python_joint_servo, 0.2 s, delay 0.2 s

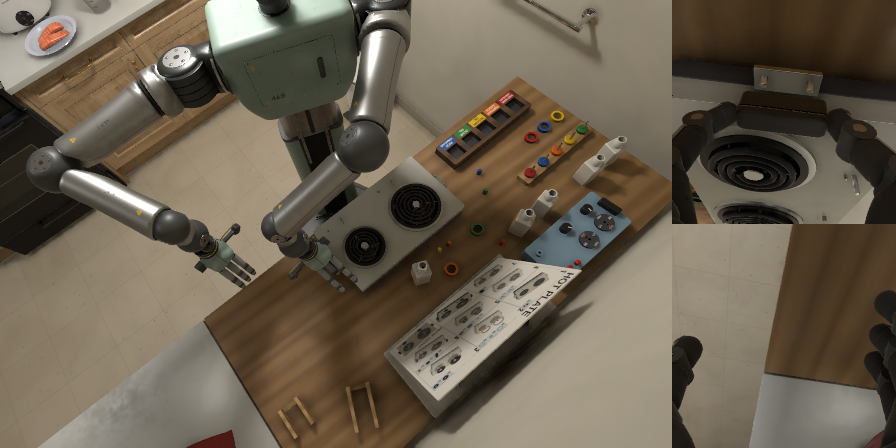R joints 94 70 -111 125 -75 -9 105, 389 -343 183, 0 0 -100, 78 62 0, 115, tips 0 -67 145, 23 66 147, 0 66 147, -23 66 147. L joints 91 -21 -128 73 -68 15 -152, 431 -71 98, -4 25 -97, -92 -39 -6, 59, tips 0 38 145, 23 -103 128, 0 -39 147, -23 -103 128. Torso joints 915. Base. Camera 826 -4 1204, -41 -1 -91, 26 96 -13
right.servo_j([1.646, 1.228, -1.934, 2.185, -1.312, -0.151, 1.830])
right.gripper.move(0.115)
right.move_thumb(0.000, -0.067, 0.145)
right.move_index(0.023, 0.066, 0.147)
right.move_middle(0.000, 0.066, 0.147)
right.move_ring(-0.023, 0.066, 0.147)
left.servo_j([1.593, -0.370, -2.230, 1.278, -1.182, 0.261, -2.654])
left.gripper.move(0.059)
left.move_thumb(0.000, 0.038, 0.145)
left.move_index(0.023, -0.103, 0.128)
left.move_middle(0.000, -0.039, 0.147)
left.move_ring(-0.023, -0.103, 0.128)
torso.move(0.915)
base.move(0.000, 0.000, 0.000)

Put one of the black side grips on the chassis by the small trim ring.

right.servo_j([1.647, 1.229, -1.934, 2.185, -1.313, -0.149, 1.829])
right.move_index(0.023, 0.065, 0.147)
right.move_ring(-0.023, 0.065, 0.147)
left.servo_j([1.585, -0.362, -2.221, 1.283, -1.185, 0.242, -2.655])
left.gripper.move(0.044)
left.move_thumb(0.000, 0.025, 0.143)
left.move_middle(0.000, -0.023, 0.146)
